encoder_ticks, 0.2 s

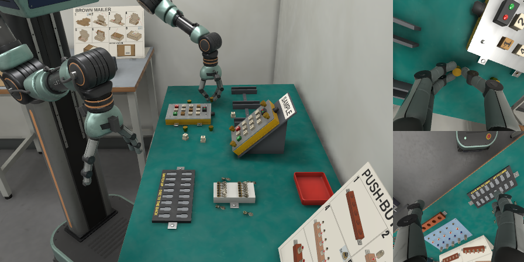R joints 14 -7 100 -7 -114 -91, 475 -203 202, 0 0 -100, 0 100 0, 126, tips 0 -75 146, 12 74 147, -12 74 147. L joints -24 43 93 42 -67 54, 285 466 35, 0 0 -100, -61 -79 0, 7, tips 0 13 146, 12 -12 146, -12 -12 147. Torso joints 889. Base. Camera 1030 -571 679, -53 66 -54, 80 61 -4
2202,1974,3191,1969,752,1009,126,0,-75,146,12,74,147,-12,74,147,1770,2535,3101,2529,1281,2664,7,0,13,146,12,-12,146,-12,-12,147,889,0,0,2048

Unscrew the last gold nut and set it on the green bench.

2202,1973,3191,1969,752,1009,126,0,-75,146,12,74,147,-12,74,147,1781,2514,3074,2514,1294,2556,0,0,4,142,12,-7,144,-12,-5,144,889,0,0,2048
